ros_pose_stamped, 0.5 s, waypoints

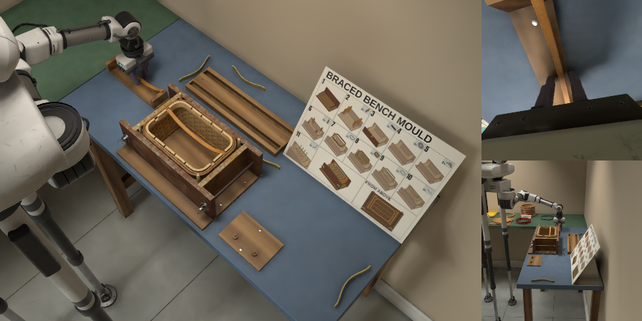R 584 416 21, 0 0 -100, 98 21 0, 28. Base. Camera 219 -701 1264, 30 45 -84, 82 -57 -1
pose: {position: {x: 0.5841, y: 0.4156, z: 0.0209}, orientation: {x: 0.629, y: 0.778, z: -0.001, w: 0.002}}
gripper: {position: 0.0282}
base: {forward: 0.0000, left: 0.0000, turn_left: 0.000}

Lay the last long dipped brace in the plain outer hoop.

pose: {position: {x: 0.5841, y: 0.4155, z: 0.0211}, orientation: {x: 0.629, y: 0.778, z: -0.001, w: 0.002}}
gripper: {position: 0.0002}
